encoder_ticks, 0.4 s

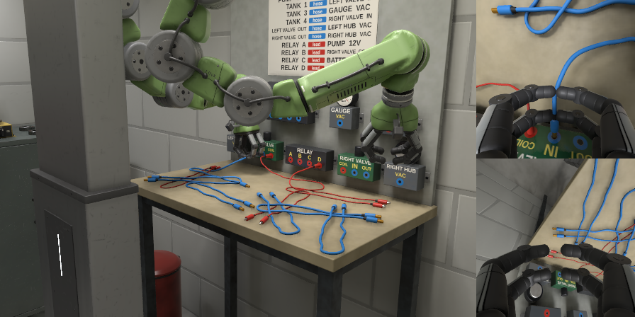R joints 49 -26 75 66 151 141 -40, 405 -417 179, 33 24 -91, -58 82 0, 13, tips 18 -15 130, 18 14 130, -18 15 130, -18 -14 130. L joints 5 18 30 49 52 -119 -54, 587 191 56, 1 -20 -98, 1 98 -20, 0, tips 18 8 130, 18 -8 131, -18 -10 130, -18 8 130. Torso joints 817. Base. Camera -512 -889 395, 68 70 -21, 72 -69 0
2606,1749,2898,2793,3763,3654,1598,13,18,-15,130,18,14,130,-18,15,130,-18,-14,130,2105,2250,2384,2605,2639,696,1432,0,18,8,130,18,-8,131,-18,-10,130,-18,8,130,817,0,0,2048

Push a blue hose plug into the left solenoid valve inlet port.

2603,1752,2895,2791,3764,3652,1601,14,18,-15,130,18,15,130,-18,14,131,-18,-15,130,2105,2271,2373,2590,2635,706,1428,0,18,-8,119,18,16,112,-18,13,114,-18,-14,113,817,0,0,2048
